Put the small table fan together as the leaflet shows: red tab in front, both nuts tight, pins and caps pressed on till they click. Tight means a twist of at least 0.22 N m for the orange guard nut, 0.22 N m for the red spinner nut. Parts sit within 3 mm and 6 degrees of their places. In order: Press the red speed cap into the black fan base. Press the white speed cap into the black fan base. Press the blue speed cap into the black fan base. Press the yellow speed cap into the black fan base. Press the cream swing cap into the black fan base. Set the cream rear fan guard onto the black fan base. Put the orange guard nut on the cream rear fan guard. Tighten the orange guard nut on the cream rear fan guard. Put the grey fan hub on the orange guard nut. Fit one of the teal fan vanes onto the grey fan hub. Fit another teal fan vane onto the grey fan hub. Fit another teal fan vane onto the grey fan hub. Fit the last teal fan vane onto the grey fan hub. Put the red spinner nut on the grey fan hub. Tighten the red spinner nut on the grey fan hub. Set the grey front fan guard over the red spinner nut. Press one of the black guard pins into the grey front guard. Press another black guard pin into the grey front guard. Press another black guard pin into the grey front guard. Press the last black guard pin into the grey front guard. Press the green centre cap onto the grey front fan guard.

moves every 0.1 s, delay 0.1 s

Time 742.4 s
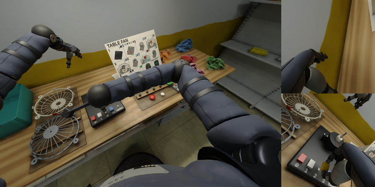C551 R449608317500600500442501582009t515530624i515563625m507545563r490542556l478542551e537562332 L391586391467594507478500402096t515512623i521394624m504394625r487393622l472396602e385555288

R500507500500500501500
R500513501500500502500
R500516501
R500515500
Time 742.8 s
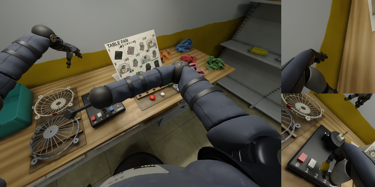C551 R449610317499600500442500582009t515530624i515563625m507545563r490542556l478542551e538564332 L391586391467594507478500402096t515512623i521394624m504394625r487393622l472396602e385555288

R500511500
R500507500
R501505500
R501505500e500499500
